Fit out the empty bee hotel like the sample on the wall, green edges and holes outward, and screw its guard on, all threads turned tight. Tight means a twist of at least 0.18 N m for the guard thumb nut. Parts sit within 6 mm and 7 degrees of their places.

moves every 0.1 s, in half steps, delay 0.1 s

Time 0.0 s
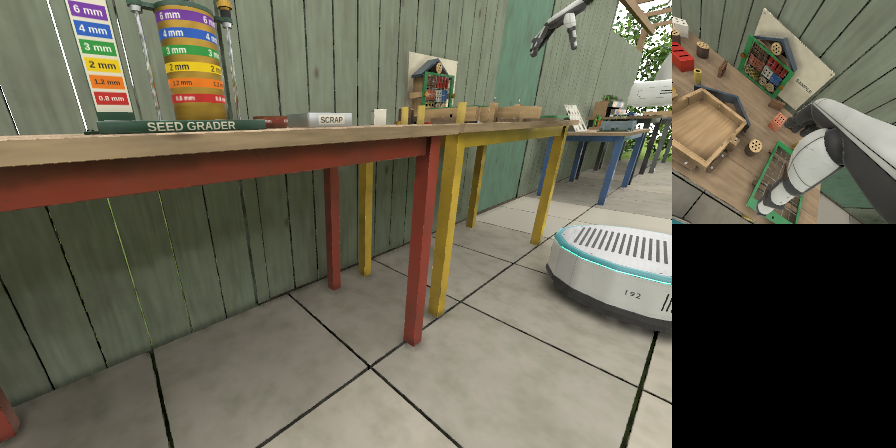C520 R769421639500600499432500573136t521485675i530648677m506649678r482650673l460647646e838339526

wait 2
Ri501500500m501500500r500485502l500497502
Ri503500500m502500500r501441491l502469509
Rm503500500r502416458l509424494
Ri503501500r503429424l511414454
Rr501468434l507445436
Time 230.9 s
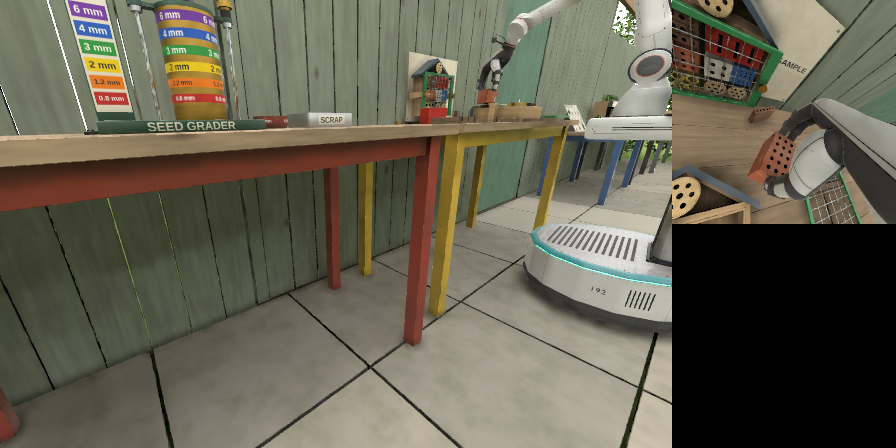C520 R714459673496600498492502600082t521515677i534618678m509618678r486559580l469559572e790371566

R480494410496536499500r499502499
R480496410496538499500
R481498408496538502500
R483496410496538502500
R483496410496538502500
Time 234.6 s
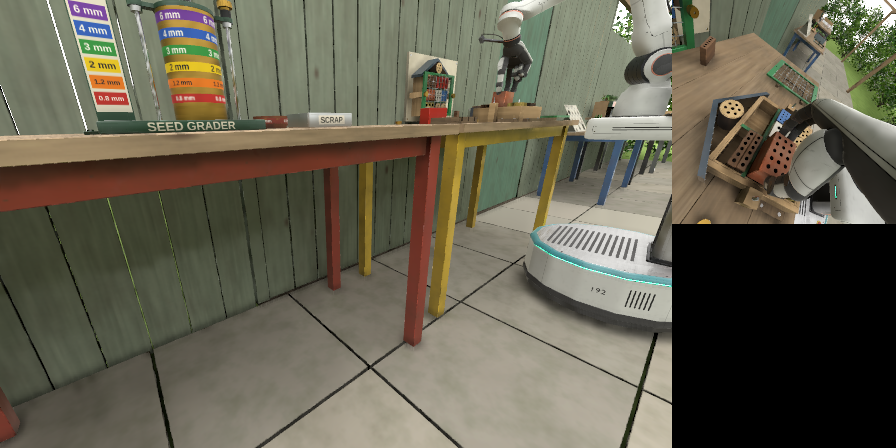C520 R700470606497600500578502562082t522515677i534618678m509618678r485561579l469560572e776373556

hold
hold
hold
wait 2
R504492501
hold
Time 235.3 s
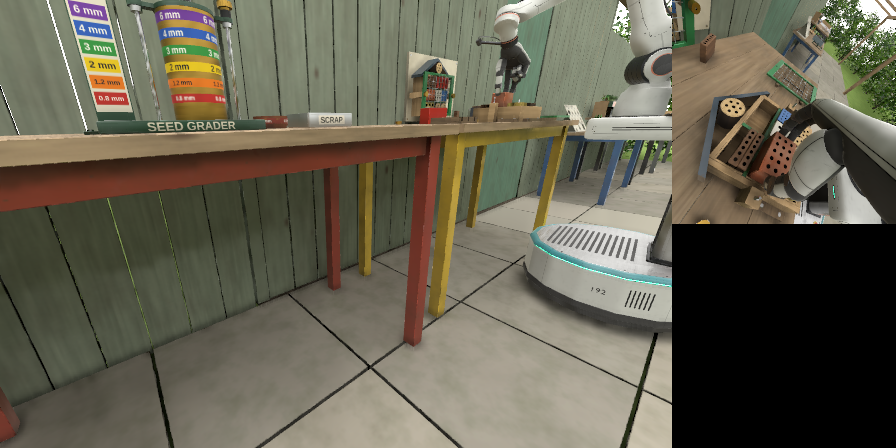C520 R700470606499600499578501562082t522515677i534618678m509618678r485561579l469560572e773374557

hold
R502496501
hold
R503498500
R500514500
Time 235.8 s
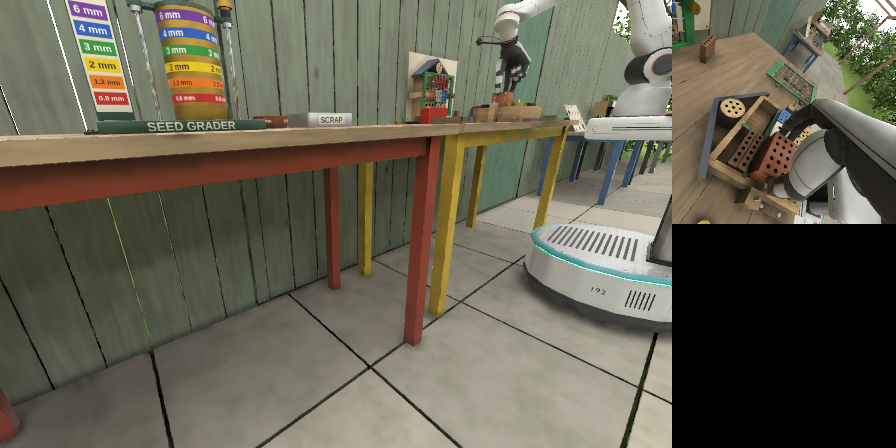C520 R700470606499600499578501562082t522515677i534618678m509618678r485561579l469560572e773374557

R498530499
R500532500501500498500
R502520501
R503508500
R503498500
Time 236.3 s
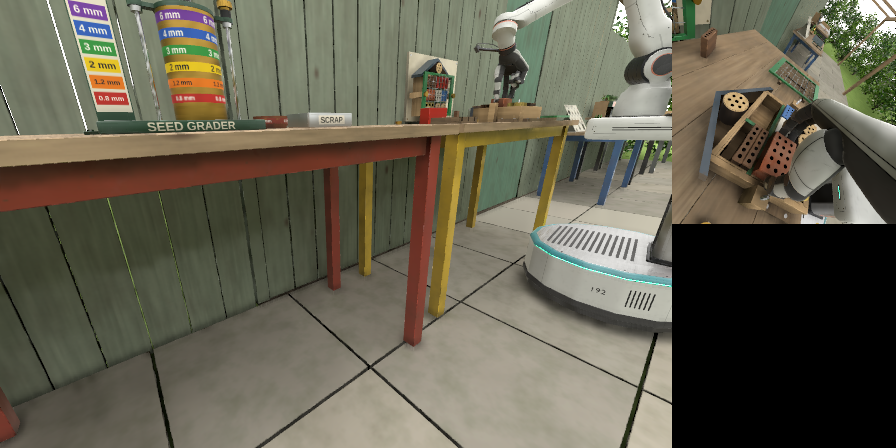C520 R699477606500600500578500562082t522515677i534618678m509618678r485561579l469560572e770376558

hold
hold
R503498500t500516499i499492499m500492499
Rt499500500i500499500m500499500
Rt500499500i500501500m500501500
Rt500498500i500501500m500501500
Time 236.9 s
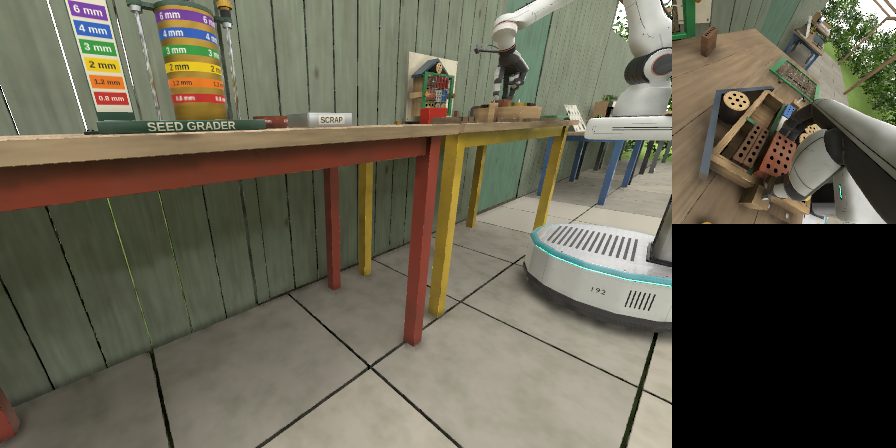C520 R699478606500600500578501562083t522514677i534619678m509619678r485561579l469560572e770376558

Rt500497500i500501500m500501500
Rt500496500i500502500m500502500
Rt500495500i500504500m500504500r500498505l501498504
Rt499497500i500503500l500498504
Rt499497500r500497510l501497508
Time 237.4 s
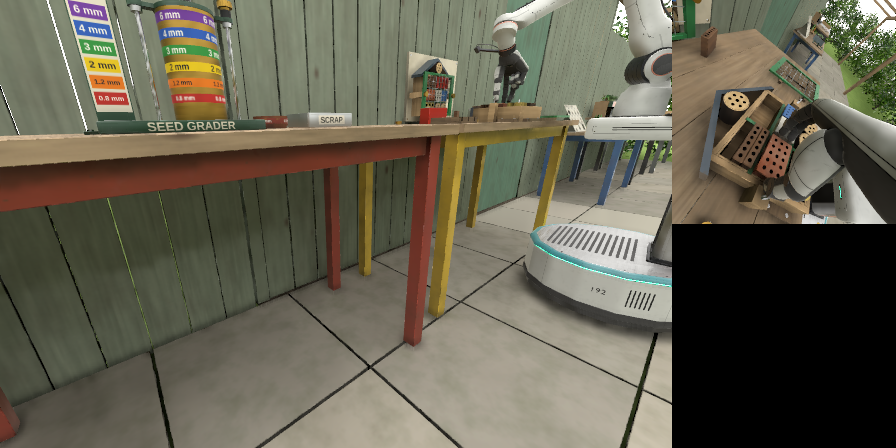C520 R699477606500600500578501562089t522511677i534622678m509622678r485561580l469559573e770376558

Rt499497500r500499506l500499504
R503490500r500500505
R503478500t499497500r500500503l501500502
R502470501t499497500r500500503l501500502
R502472501t499499500r500500503l501500502
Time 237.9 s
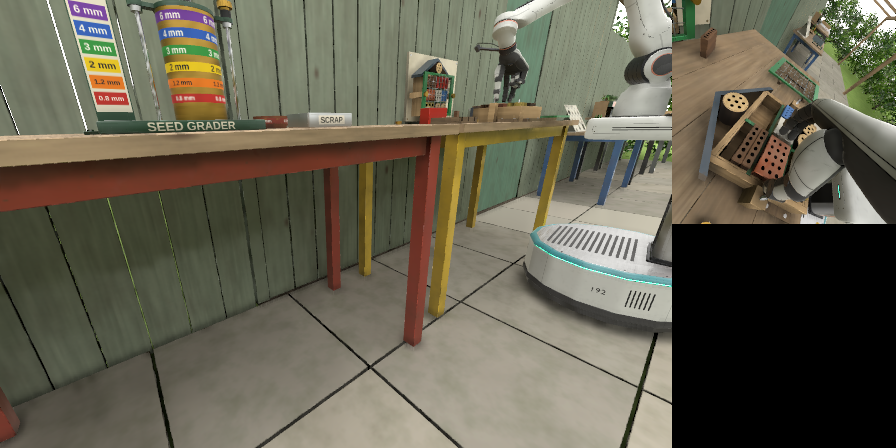C520 R699475606499600499578501562093t521509677i534623678m509624678r486558590l469557580e771375557

R503480500t500501500r500499502l500500502
Rr500499502l500500502
hold
Rl501499501
Rl501499501
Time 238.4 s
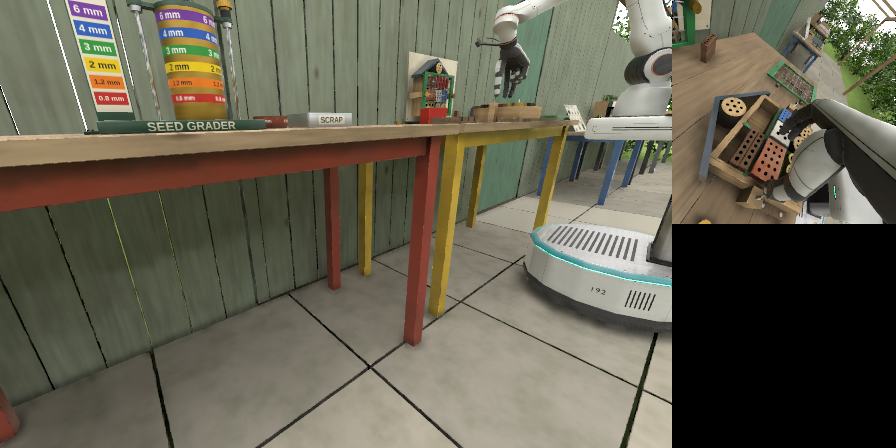C520 R699471606500600500578501562093t521509677i534623678m509624678r486557594l469557583e772375557

hold
R500494500t500502500i500498500m500497500
R487478501500494500500t500508500i500493500m500492500
R471464499500484500500t500501500i499500500m500499500
R452466498500474500500t500508500i499497500m500496499r500500498l500500499
R439474496500468500500t500501500i500498500m500497500r500500499l500500501
R432482496500464500500t500504500m500495500
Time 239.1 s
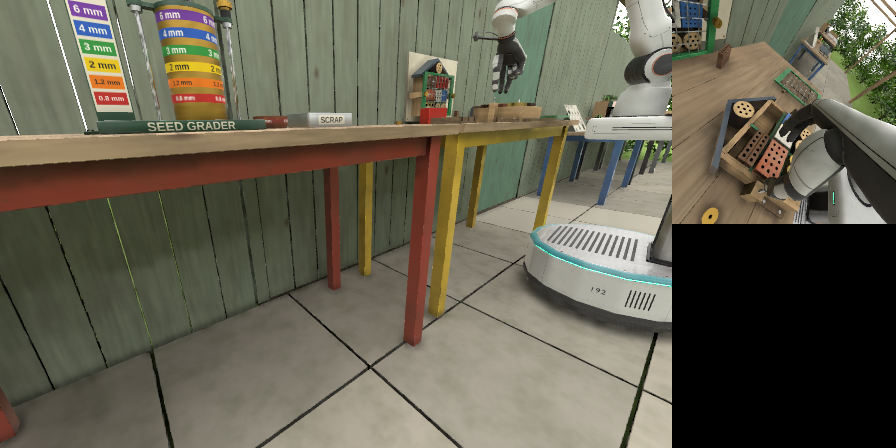C520 R693466606500600499571501571086t521513677i533621678m509620678r486557594l470556584e770375557

R431486498500464503500t500504500i500496500m500495500r500500501
R429492496500462503500i500495500
R429492496500462503500t500500499i500500499m500499500
R429494496500462503500t501511499i500495499m500494499r500500498l501500498
R429496496500464503500t500501500i500498500m500499500r500501500l501500500
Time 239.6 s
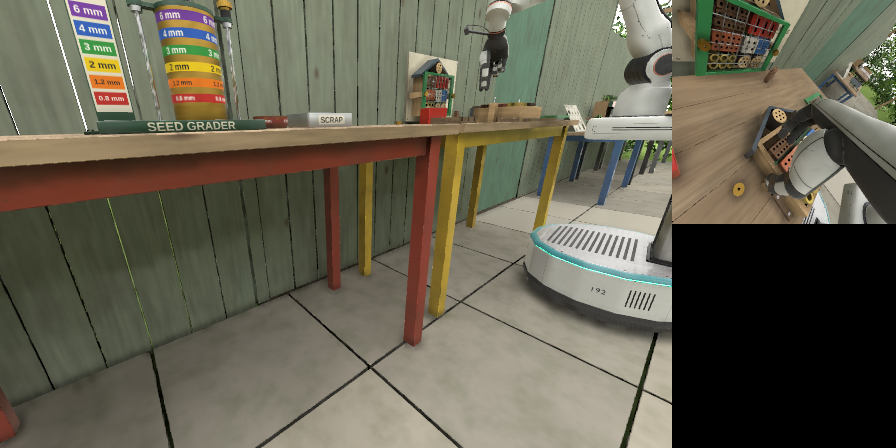C520 R673463605501600499543500590073t521519677i534614678m509613678r486557594l469556585e763379556

R430498495500464503500t500506500i500495500m500497500r500500499l501500499
R429498496500464503500t499496501i500500501m500503501r500500501l500500501
R431498498499464504500t500497500i500501500
R431500498499464504500
R433500497500464503500
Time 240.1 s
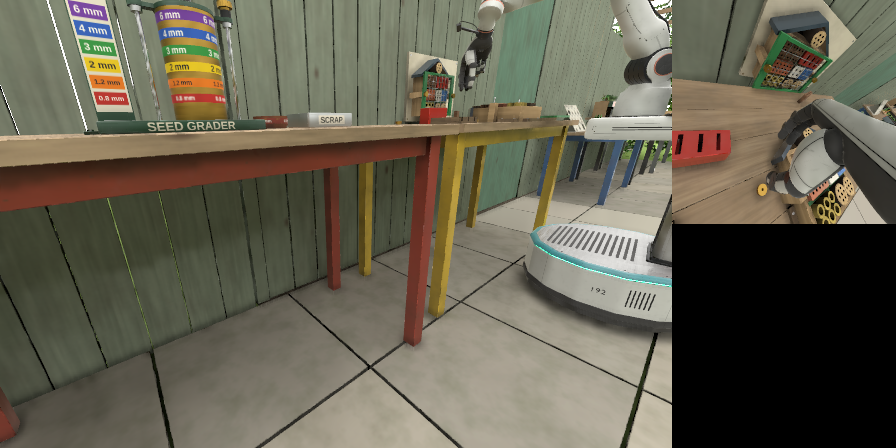C520 R653463604501600499510501599069t521522677i534612678m509612678r486557594l470556585e756383556

R432500496500464503500
R433504497499464504500
R436508497499466504500
R438512498499468504500
R439518496500468503500
